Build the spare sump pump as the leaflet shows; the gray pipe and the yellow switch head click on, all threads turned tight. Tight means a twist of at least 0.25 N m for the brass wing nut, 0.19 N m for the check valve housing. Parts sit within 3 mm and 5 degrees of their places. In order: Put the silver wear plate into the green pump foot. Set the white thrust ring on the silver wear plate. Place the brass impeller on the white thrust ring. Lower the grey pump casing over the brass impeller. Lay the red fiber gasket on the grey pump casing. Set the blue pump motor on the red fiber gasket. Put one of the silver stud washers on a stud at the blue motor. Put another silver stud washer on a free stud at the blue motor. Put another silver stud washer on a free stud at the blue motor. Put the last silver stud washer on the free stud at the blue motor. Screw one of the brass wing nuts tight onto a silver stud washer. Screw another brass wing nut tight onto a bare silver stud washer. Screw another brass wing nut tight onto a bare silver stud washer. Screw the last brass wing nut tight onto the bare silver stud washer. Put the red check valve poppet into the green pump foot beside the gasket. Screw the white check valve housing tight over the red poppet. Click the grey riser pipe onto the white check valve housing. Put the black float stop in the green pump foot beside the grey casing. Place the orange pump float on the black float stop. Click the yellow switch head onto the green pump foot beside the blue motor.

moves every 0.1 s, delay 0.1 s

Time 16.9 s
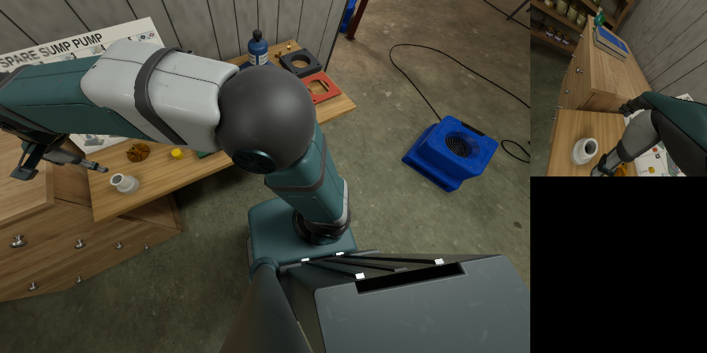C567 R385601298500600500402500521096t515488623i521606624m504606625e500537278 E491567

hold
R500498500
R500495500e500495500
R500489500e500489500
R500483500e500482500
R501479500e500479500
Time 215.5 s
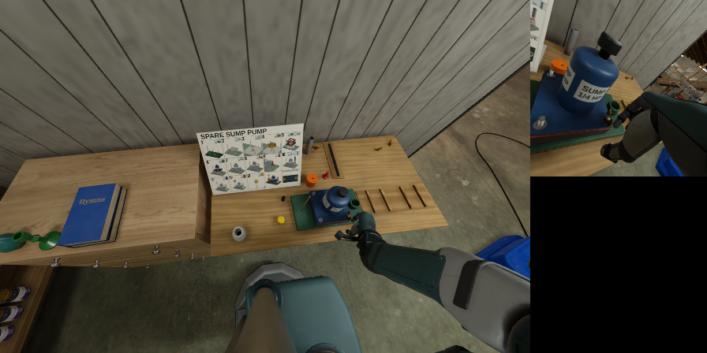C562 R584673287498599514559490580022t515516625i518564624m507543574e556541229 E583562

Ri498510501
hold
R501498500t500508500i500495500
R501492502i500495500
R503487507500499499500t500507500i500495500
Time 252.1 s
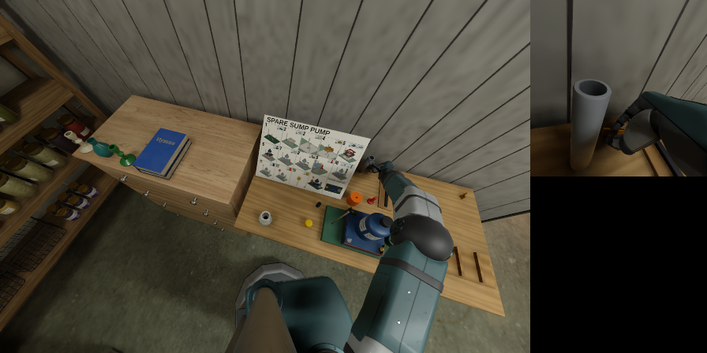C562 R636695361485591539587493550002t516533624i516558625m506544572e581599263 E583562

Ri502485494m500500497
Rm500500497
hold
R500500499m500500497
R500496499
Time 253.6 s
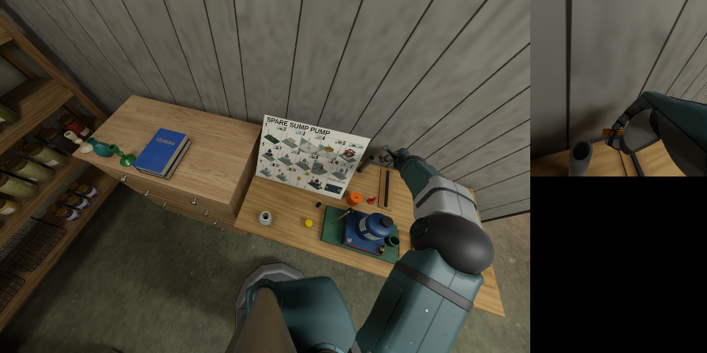C562 R636669361485591539587493550004t516533625i516558626m506545563e578582259 E583562

hold
hold
hold
B500500492
B500500478
R501500499 B500500460
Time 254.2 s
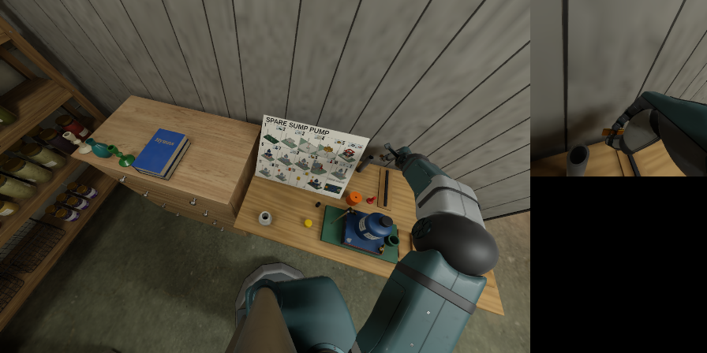C562 R636667361485591539587493550004t516533625i516558626m506545563e578581259 E583562

R502500499 B500500446
R501500499 B500500435
R501499499 B500500428
B500500426
B500500428
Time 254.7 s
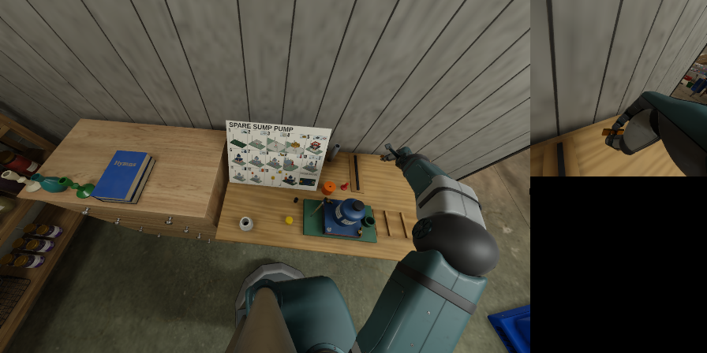C562 R636667360485591539587493550004t516533625i516558626m506545563e576581260 E583562

B500500434
R499500500 B500500443
B500500457
R499500500 B500500473
B499500489
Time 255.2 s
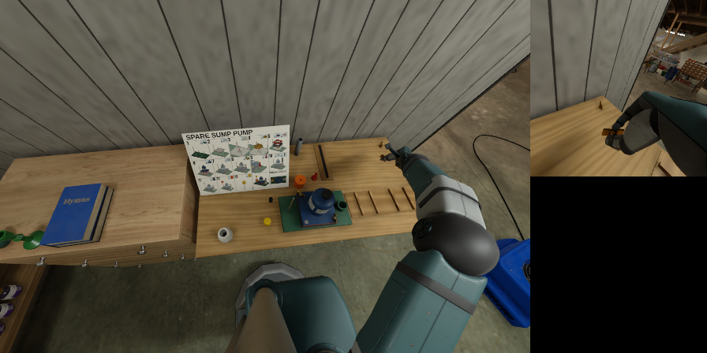C562 R636668361485591539587493550004t516533625i516558626m506545563e577581259 E583562

R498500501 B493500498
B482500502
B468500501
B456500501
B447500501
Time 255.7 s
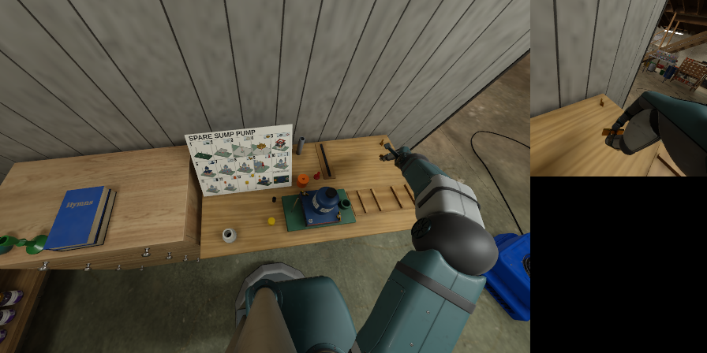C562 R635668361484591539586494550004t516533625i516558626m506545563e580581259 E583562

B439500501
B434500501
B432500501
B433500501
B436500501
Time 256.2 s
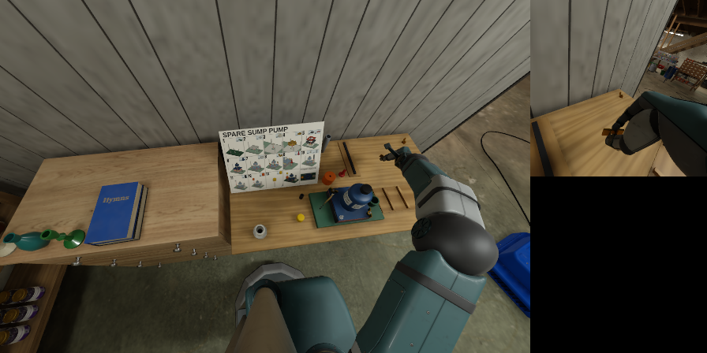C562 R636667361485591539586493550004t516533625i516558626m506545563e582581259 E583562

B442500500
B450500500
B460500500
Rt502508498m500499501 B471500501
B484500501
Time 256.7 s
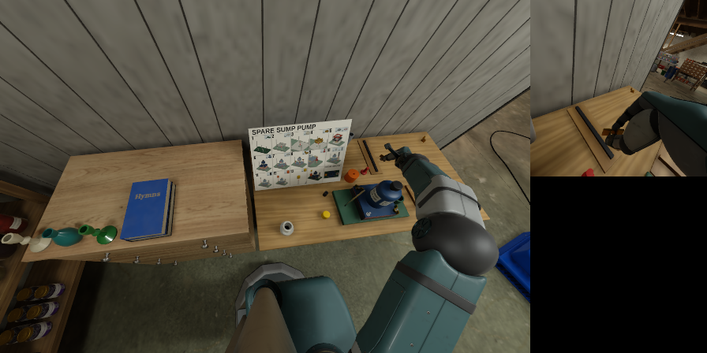C562 R636667361485591539587493550004t516533625i516558626m506545563e580581259 E583562

hold
hold
hold
hold
hold
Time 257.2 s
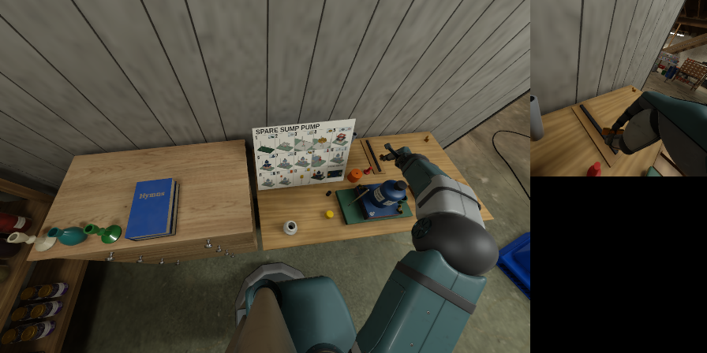C562 R635668361485591539587493550003t517533625i516558626m506544564e578581258 E583562

R497495494
R494490487
R488481477
R483475469
R480469464t500509497
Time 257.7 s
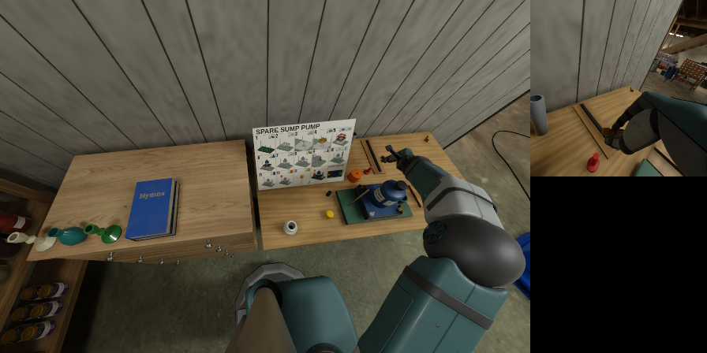C562 R632662354485591539587493550003t517533625i516558626m506544564e576574255 E583562

R478467461500501501500t500511497i501491497m500501499
R475468460t500512496i501489496
R473472460t500513496i502488495
R470479465499499500500t501515496i503486495
R469487472499498500500t501516495i503485494
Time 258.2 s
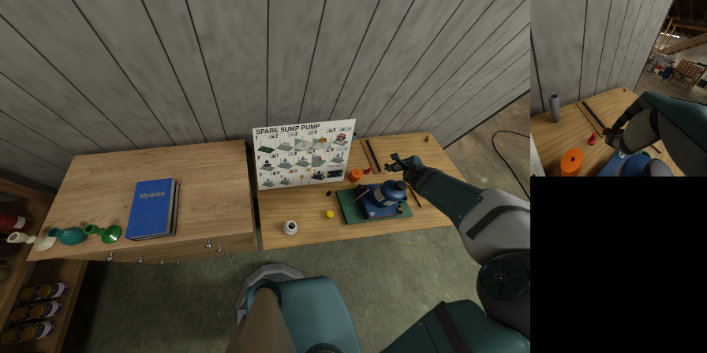C562 R620647335485591540587493549003t517533624i516558625m506545563e567551240 E583562

R475494482499498500500
R481498488499498501500
R482500488t501513495i501487495
R481500482t500509497i500492497
R484499470t500507498i500493498
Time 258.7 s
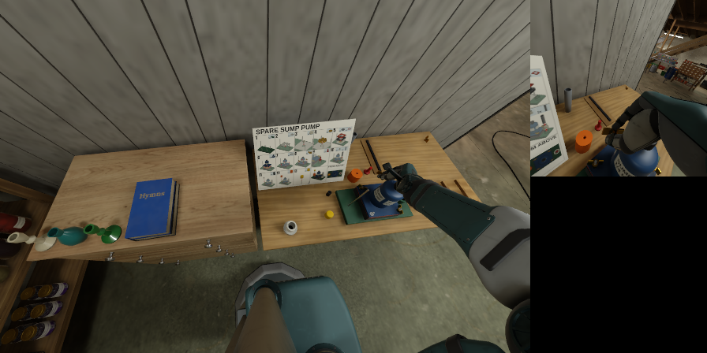C562 R608645325484591539586494551003t517533624i516558625m506545563e560543232 E583562

R491500459499503500500i501493498
R503504452499506501500
R512510453499508501500t500509497i501491497
R514523463500507500500t501511497i502490497
R510537475500505500500t501512497i502488496
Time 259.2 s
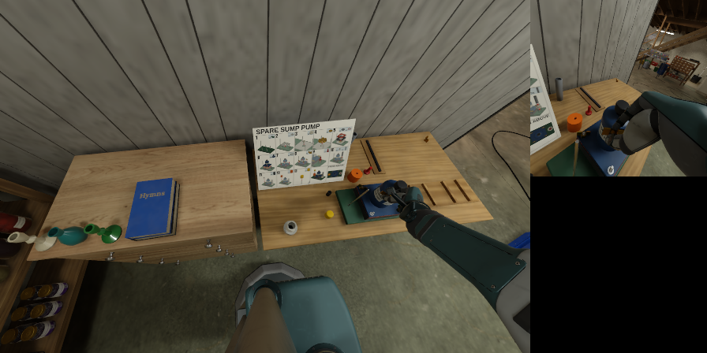C562 R608648304486591540590494544003t516533624i516558625m506545563e556537222 E583562

R506545487t501510497i502489496
R503545495t500508498i501491497
R501536499t500507498i501493498
R501525500
R501513499
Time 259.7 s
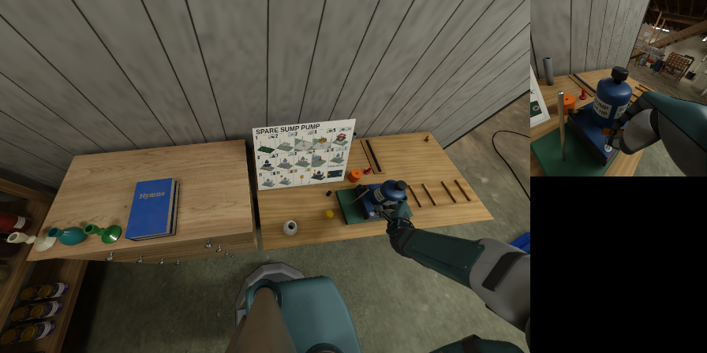C562 R610668300488591540591494541004t516533624i516558626m506545563e565545231 E583562

R500504499
hold
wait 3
R501500500
hold
hold
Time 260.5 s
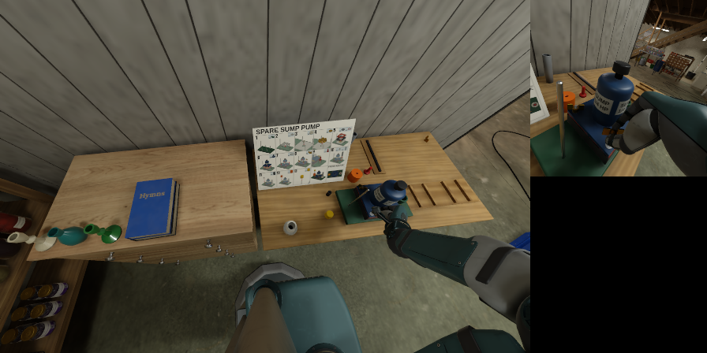C562 R610670300488591540591494541004t516533624i516558626m506545563e567547233 E583562

hold
R501502498500500499500
R501504497
R501505498500500499500
R500505499
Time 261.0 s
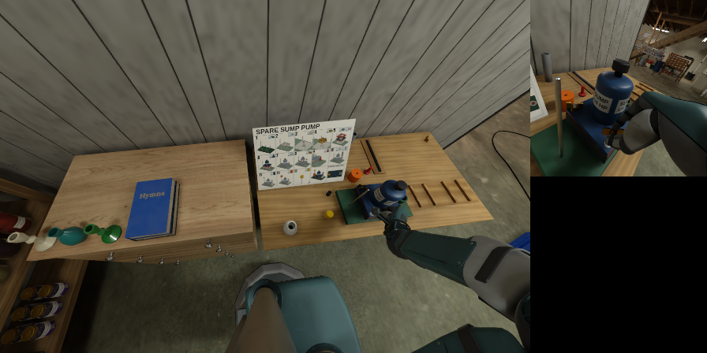C562 R611671299488591540591494541004t516533624i516558626m506545563e568547233 E583562

R500504500
R500504500
R500504500
R500504500
R500504500
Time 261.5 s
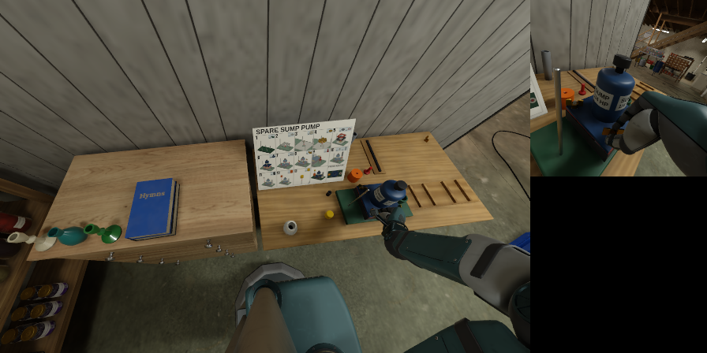C562 R611673299489591540591493541004t516533624i516558626m506545563e569549235 E583562

R500504500
R500505499
R500504499
R500503500
R500501500
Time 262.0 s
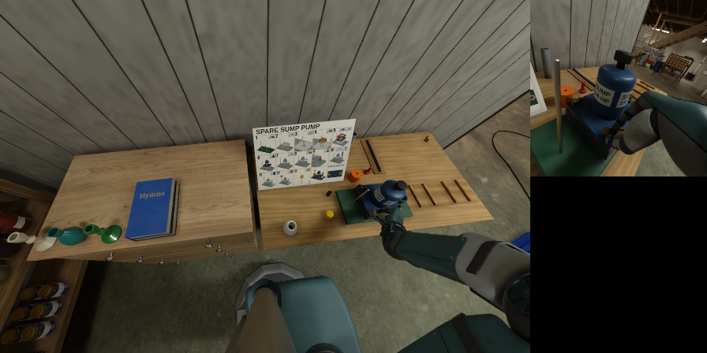C562 R611676299489591540591493541004t516533624i516559626m506545563e570550236 E583562

hold
hold
Rt500504499i500496499
Rt499500500i500499500
Rt500498500i500502500
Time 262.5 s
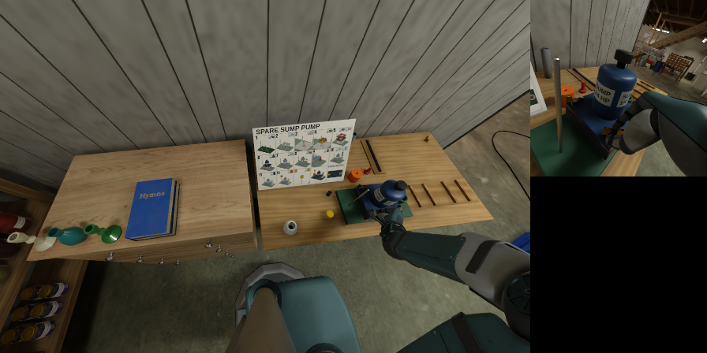C562 R611676299489591540591493541004t516533625i516559626m506545563e570550236 E583562

Rt500496500i500504500
Rt500492499i500510499m500500502
Rt499494500m500498506
Ri499505500m500499504
Rm500498505
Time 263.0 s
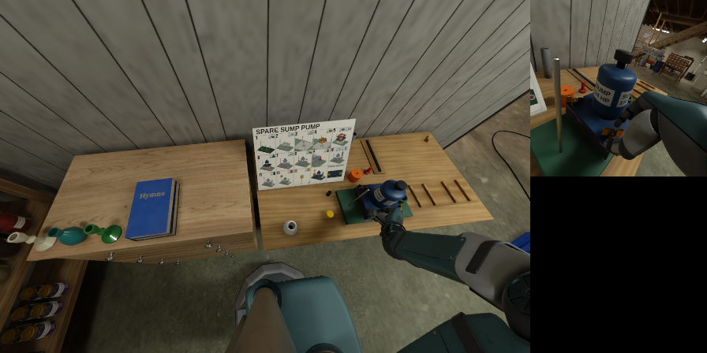C562 R611676299489591540591493541016t516525624i516568625m506544567e570550236 E583562

R500495500m500498504
R500488500i500499500m500499504
R500482500t500489500i500510500
R500481500t500480500i500520500m500501502
R499484499499499499500
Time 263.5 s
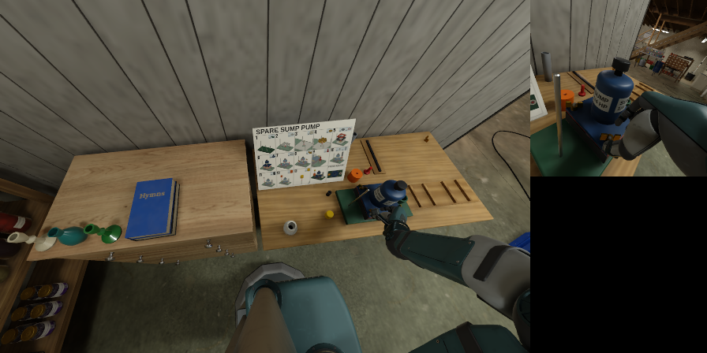C562 R611671299489591540591493541024t515519625i515575626m506542572e568548234 E583562

R498488499497496498500m500501502
R497492498495493496500
R496495497493490494500
R494499496491488493500
R493500496490486492500
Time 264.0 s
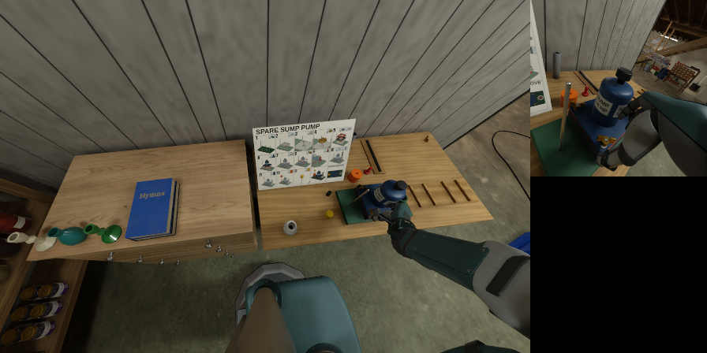C562 R610666298491595531585491551046t515505625i515589626m506543574e565544230 E583562

R493502496490486492500
R494505496491487492500
R495509496493490494500
R497512498495493496500
R498511499
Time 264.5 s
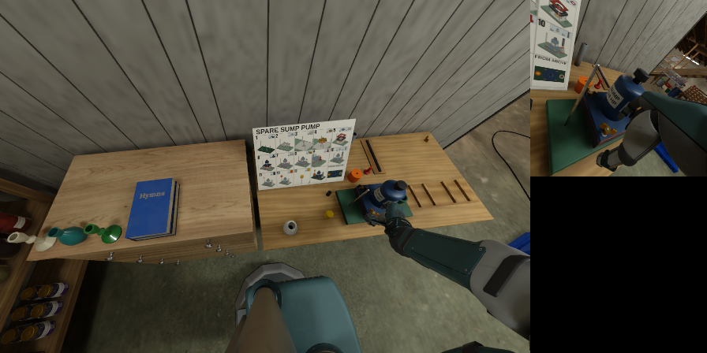C562 R607669295499599515571490570047t515505625i515589626m506544574e563543229 E583562

hold
R500502500500500500500
hold
hold
R500503500
R500508500
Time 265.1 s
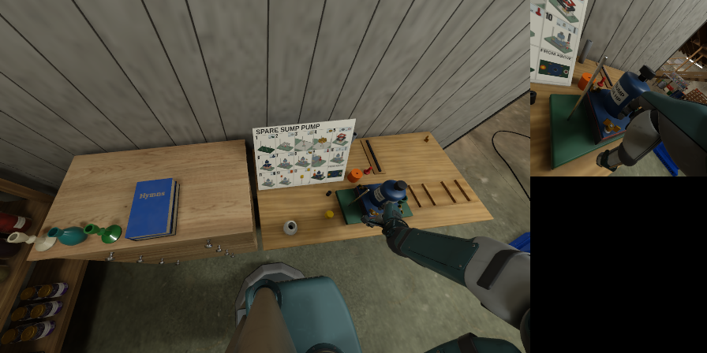C562 R607671295499599514569490571047t515505625i515589626m506544574e565545231 E583562

R500511500
R500512499
R502507494500501500500
R503502489500502500500
R500500487500502500500
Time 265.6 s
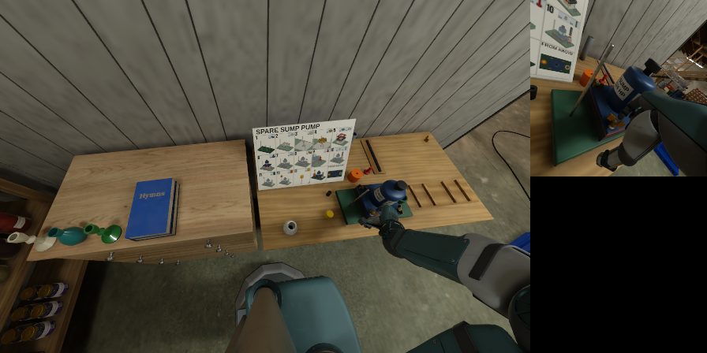C562 R607676294500599514570490571047t515505625i515589626m506544574e567547234 E583562

R496500487
R492500489
R489500490
R487500494500498500500i500496500
R486500499500497500500
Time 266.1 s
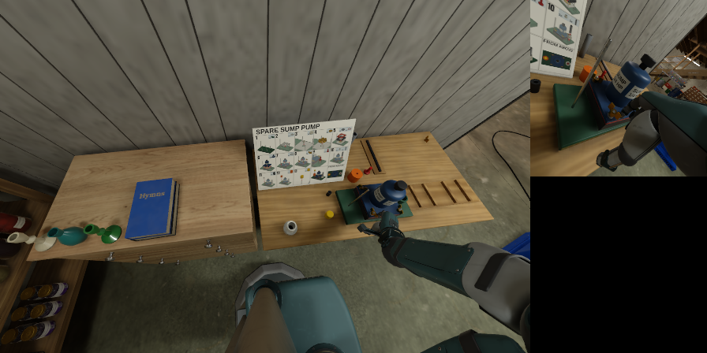C562 R605676288500599514571490570048t515505625i515593625m506544574e566546232 E583562

R487500505500497500500i501494500
R489500509500497500500
R493500512500497500500i502495501
R497500515500497500500
R502501516
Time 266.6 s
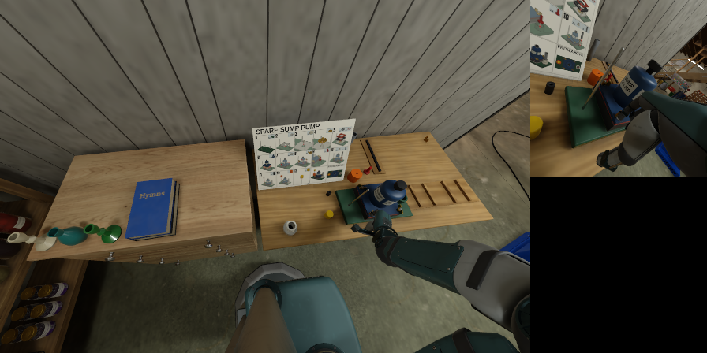C562 R600676291499599514567490573045t515505625i514587625m506544574e564545233 E583562

R507500515i501502500
R511500511500501500500i501504500
R513500507500502500500i501507500
R514500501500502500500i500508499
R514500496500503500500i499509499
